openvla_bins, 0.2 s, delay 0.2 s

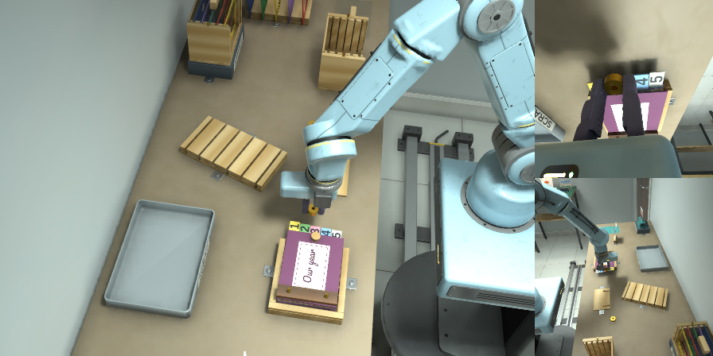R 100 59 1219, -3 62 79, 100 6 0, 20. Camera 1859, 3 -62 -78

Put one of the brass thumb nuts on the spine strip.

119 140 107 130 85 71 0
